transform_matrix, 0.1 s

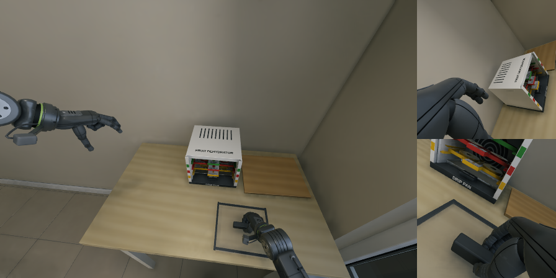R 357 -165 20, 4 26 -97, 99 -14 0, 15, tips 13 25 104, 17 52 105, 3 53 104, -11 52 102, -24 50 92. L 482 297 422, 14 -15 -98, -68 70 -21, 77, tips 13 6 104, 20 -84 105, 5 -84 105, -8 -33 55, -18 -33 50. Base. Camera 135 -1 718, 74 -3 -67, -4 -100 0
right matrix: 0.131 0.991 0.037 0.357 0.957 -0.137 0.256 -0.165 0.259 0.002 -0.966 0.020; gripper: 0.015; thumb: 0.013 0.025 0.104; index: 0.017 0.052 0.105; middle: 0.003 0.053 0.104; ring: -0.011 0.052 0.102; little: -0.024 0.050 0.092
left matrix: -0.721 -0.678 0.143 0.482 -0.693 0.704 -0.155 0.297 0.004 -0.211 -0.978 0.422; gripper: 0.077; thumb: 0.013 0.006 0.104; index: 0.020 -0.084 0.105; middle: 0.005 -0.084 0.105; ring: -0.008 -0.033 0.055; little: -0.018 -0.033 0.050
base: 0.000 0.000 0.000

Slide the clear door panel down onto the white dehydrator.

right matrix: 0.133 0.990 0.037 0.357 0.956 -0.138 0.257 -0.165 0.260 0.001 -0.966 0.021; gripper: 0.001; thumb: 0.016 0.053 0.091; index: 0.017 0.037 0.099; middle: 0.004 0.045 0.102; ring: -0.010 0.048 0.100
left matrix: -0.721 -0.678 0.144 0.482 -0.693 0.704 -0.154 0.297 0.003 -0.211 -0.977 0.422; ring: -0.008 -0.034 0.055
